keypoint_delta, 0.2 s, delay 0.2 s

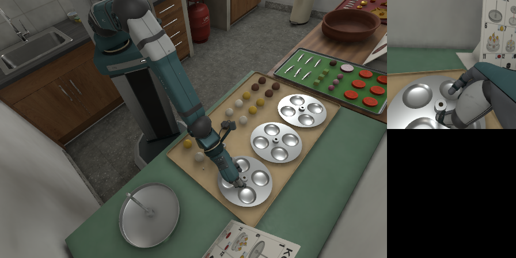R 72 660 279, 46 88 6, 12 0 -99, 24, tips 15 20 124, 15 74 126, 6 44 75. Camera 705, -11 79 60, 99 14 0

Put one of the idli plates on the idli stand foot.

R507516502499501506501501497t500499500i500500500m500500500
